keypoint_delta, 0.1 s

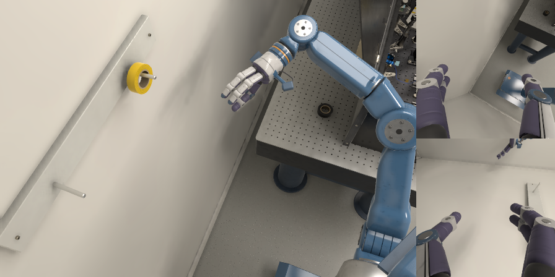R -7 723 492, -74 31 -60, -12 -94 -33, 88, tips 0 -53 145, 12 51 147, -12 52 147. L -238 826 -52, -4 80 60, 100 1 6, 126, tips 0 75 145, 12 -74 147, -12 -74 147. Camera 1304, -9 88 47, 100 10 0

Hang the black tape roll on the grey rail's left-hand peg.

R516529514525527509517531480i500500500m500500500 L500500500
